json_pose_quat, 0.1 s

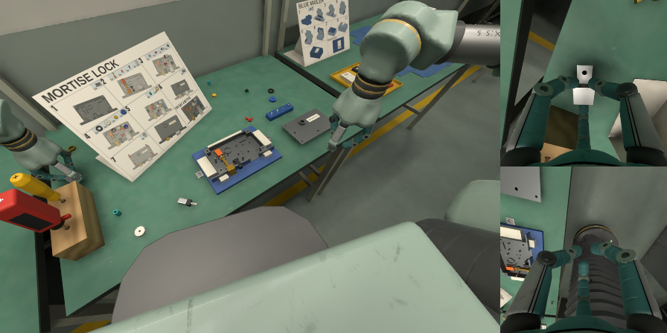R 348 -334 169, 0 0 -100, -100 0 0, 20, tips 0 -12 147, 18 11 147, -18 10 146. L 572 431 26, 2 3 -100, 98 -22 1, 34, tips 0 17 146, 15 -8 147, -35 -20 147. Base. Camera 95 -21 541, 54 -17 -82, -29 -96 0
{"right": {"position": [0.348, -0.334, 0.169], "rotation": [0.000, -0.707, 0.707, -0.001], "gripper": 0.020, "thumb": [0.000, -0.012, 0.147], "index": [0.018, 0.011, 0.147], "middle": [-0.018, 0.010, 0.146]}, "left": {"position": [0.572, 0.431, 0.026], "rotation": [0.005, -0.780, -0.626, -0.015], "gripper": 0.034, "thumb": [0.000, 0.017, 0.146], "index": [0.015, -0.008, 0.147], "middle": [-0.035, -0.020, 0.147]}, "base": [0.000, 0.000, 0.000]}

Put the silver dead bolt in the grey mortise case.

{"right": {"position": [0.347, -0.334, 0.170], "thumb": [0.000, -0.011, 0.148], "index": [0.018, 0.010, 0.147], "middle": [-0.018, 0.011, 0.146]}, "left": {"position": [0.567, 0.427, 0.066], "gripper": 0.019, "thumb": [0.000, 0.011, 0.144], "index": [0.007, -0.008, 0.143], "middle": [-0.018, -0.010, 0.142]}}
